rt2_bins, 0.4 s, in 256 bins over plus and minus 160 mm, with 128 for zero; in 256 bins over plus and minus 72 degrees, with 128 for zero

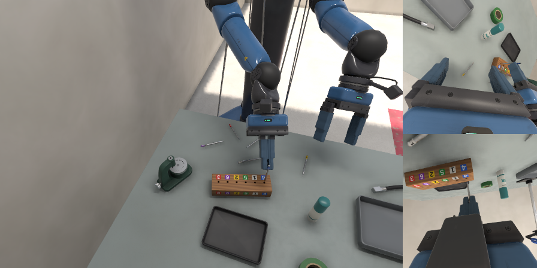R 595 182 96, 76 31 -57, -38 93 0, 3. L 462 320 115, 61 3 -79, 51 -77 37, 94. Camera 946 198 610, -56 -31 -76, -42 91 -6

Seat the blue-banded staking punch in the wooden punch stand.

0 127 128 118 128 128 128 255 128 128 128 128 128 128 0
